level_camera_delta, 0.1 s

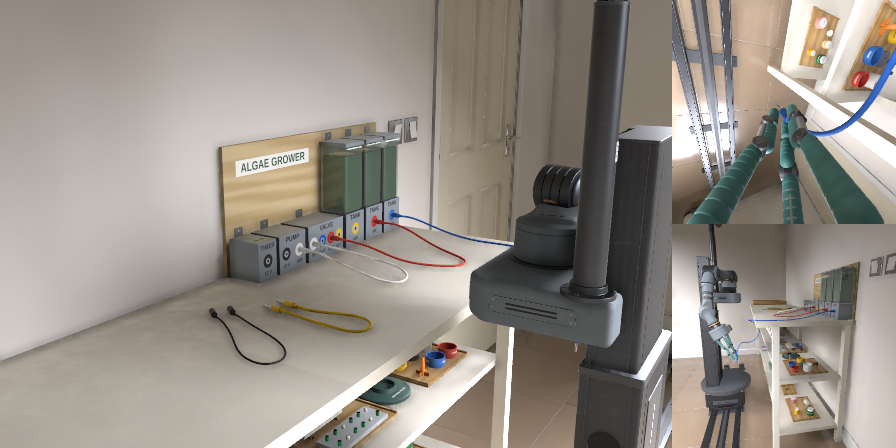R 670 766 1812, -34 88 34, -91 -22 -34, 16. Base. Camera 1414, 0 24 97, 100 1 0

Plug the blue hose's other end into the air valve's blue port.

R500484500500500500485 B500500500
